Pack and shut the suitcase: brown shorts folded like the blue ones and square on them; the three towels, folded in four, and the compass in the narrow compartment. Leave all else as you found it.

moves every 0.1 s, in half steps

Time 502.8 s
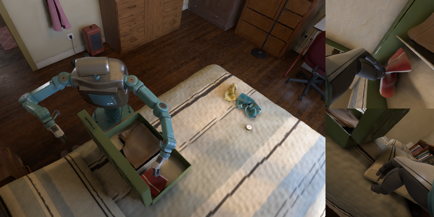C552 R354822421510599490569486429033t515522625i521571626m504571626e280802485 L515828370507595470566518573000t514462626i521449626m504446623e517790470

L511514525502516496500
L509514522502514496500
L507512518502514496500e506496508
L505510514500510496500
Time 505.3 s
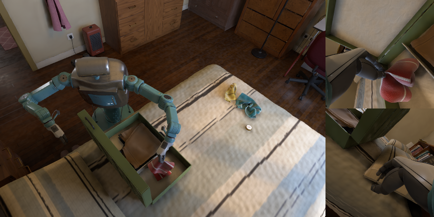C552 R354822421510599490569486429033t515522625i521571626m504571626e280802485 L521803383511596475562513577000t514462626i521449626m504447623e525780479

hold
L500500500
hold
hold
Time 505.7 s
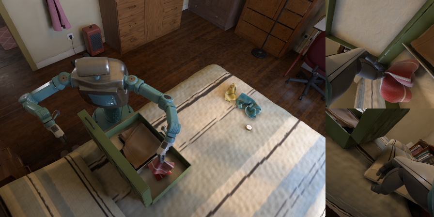C552 R354822421510599490569486429033t515522625i521571626m504571626e280802485 L521803382511596474562513577000t514462626i521449626m504447623e525780479

hold
hold
hold
hold
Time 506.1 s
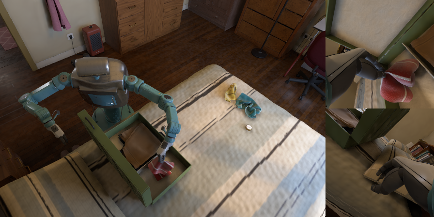C552 R355822421510599490569486429033t515522625i521571626m504571626e280802485 L521803382511596474562513577000t514462626i521449626m504447623e525780479

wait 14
L502498502
L510494506
L521490515500498500500
L533486526502496498500
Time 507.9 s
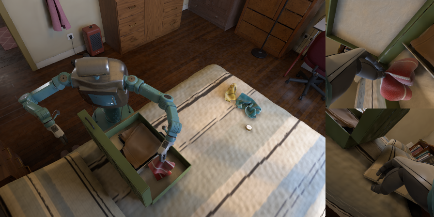C552 R354822421510599490569486429033t515522625i521571626m504571626e280802485 L523802383511596474562514577000t514462626i521449626m504447623e526780480

L540482532502496498500e515486527
L544480532500496498500
L546480532500494496500
L546480532500494496500
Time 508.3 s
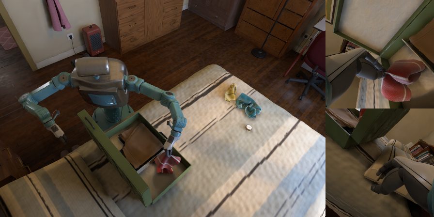C552 R354822421510599490569486429033t515522625i521571626m504571626e280802485 L531798390513596475559512580000t514462626i521449626m504447623e529778485

L544480532500496498500
L546482534502496498500
L546486534502496496500
L546492534502498494500
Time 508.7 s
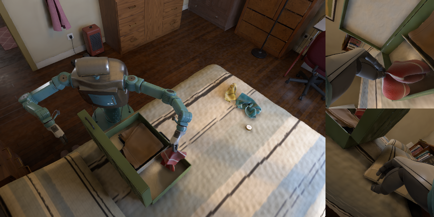C552 R355822421510599490569486429033t515522625i521571626m504571626e280802485 L541794397516596476557510582000t514462625i521449626m504447623e531776490

L546498536502500494500
L548500536502500494500
L548500534502500494500
L548500534
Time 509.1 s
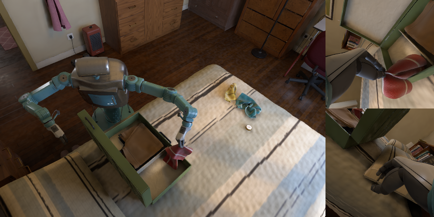C552 R355822421510599490569486429033t515522625i521571626m504571626e280802485 L553794406521595478557507582000t513462625i521449626m504447623e533776493

L546500534502500494500
L546502534
L544506532502500494500
L535526520504502494500
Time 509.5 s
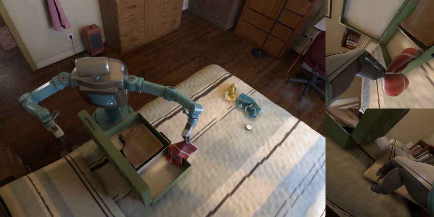C552 R354822421510599490569486429033t515522625i521571626m504571626e280802485 L562794412523595479557504582000t513462625i521449626m504447623e534776496

L524544503504504496500
L507548488506506496500
L491542480506506496500
L475534471506508496500
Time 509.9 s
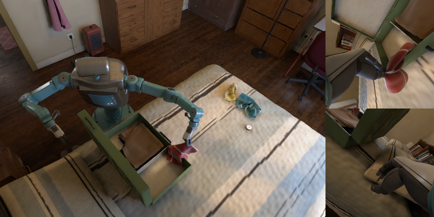C552 R354822421510599490569486429033t515522625i521571626m504571626e280802485 L565803411526595482560499580000t513462625i521449626m504447623e533777494

L468530464506508496500
L462526462508508494500
L460526462508508496500e485498471
L460528462506506496500e485502473
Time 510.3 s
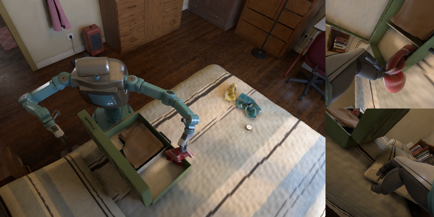C552 R354822421510599490569486429033t515522625i521571626m504571626e280802485 L558809405528595485564493576000t513462625i521449626m504447623e530778487

L462530464504504496500e487506475
L462532466504504496500
L462534466504504498500
L462536466502504498500
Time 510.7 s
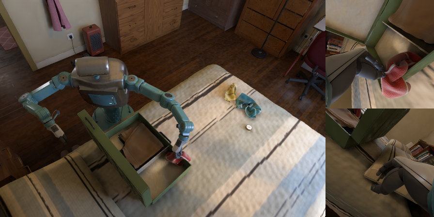C552 R355822421510599490569486429033t515522625i521571626m504571626e280802486 L550815397530595487567489574000t514462625i521449626m504447623e527780482

L464532468502504496500
L471526475
L477520479502502498500
L487512489
